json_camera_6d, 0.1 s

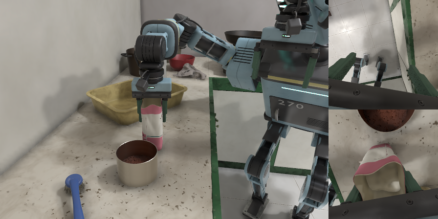R -36 25 720, 0 91 42, -100 -1 2, 59. L 293 -80 600, 0 91 42, -81 -25 53, 110. Camera 439, 0 -91 -42
{"right": {"position": [-0.036, 0.025, 0.720], "rotation": [-0.018, 0.425, -0.905, -1.000, -0.010, 0.015], "gripper": 0.059}, "left": {"position": [0.293, -0.080, 0.600], "rotation": [-0.589, 0.342, -0.732, -0.808, -0.251, 0.533], "gripper": 0.110}}

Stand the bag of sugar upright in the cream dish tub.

{"right": {"position": [-0.035, 0.002, 0.709], "rotation": [-0.019, 0.421, -0.907, -1.000, -0.013, 0.014], "gripper": 0.055}, "left": {"position": [0.294, -0.081, 0.600], "rotation": [-0.589, 0.341, -0.733, -0.808, -0.252, 0.533], "gripper": 0.110}}
